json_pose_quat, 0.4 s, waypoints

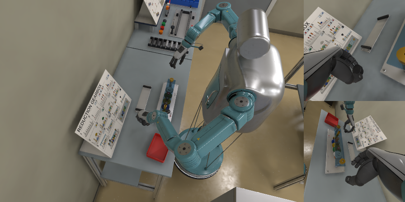R 351 -209 179, 0 0 -100, 64 77 0, 40, tips 15 19 124, 21 75 125, 4 75 125. L 470 202 61, 1 1 -100, -91 42 0, 28, tips 15 -24 124, 21 -68 125, 4 -67 126. Base. Camera 342 798 1180, 9 -56 -82, -97 -23 5
{"right": {"position": [0.351, -0.209, 0.179], "rotation": [0.000, -0.343, -0.940, 0.000], "gripper": 0.040, "thumb": [0.015, 0.019, 0.124], "index": [0.021, 0.075, 0.125], "middle": [0.004, 0.075, 0.125]}, "left": {"position": [0.470, 0.202, 0.061], "rotation": [0.004, -0.538, 0.843, 0.001], "gripper": 0.028, "thumb": [0.015, -0.024, 0.124], "index": [0.021, -0.068, 0.125], "middle": [0.004, -0.067, 0.126]}, "base": [0.000, 0.000, 0.000]}

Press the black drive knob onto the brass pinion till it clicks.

{"right": {"position": [0.351, -0.210, 0.179], "index": [0.021, 0.074, 0.125]}, "left": {"position": [0.421, 0.145, 0.114], "rotation": [-0.002, -0.537, 0.843, 0.001], "gripper": 0.015, "thumb": [0.016, -0.038, 0.121], "index": [0.021, -0.059, 0.123], "middle": [0.004, -0.062, 0.124]}}
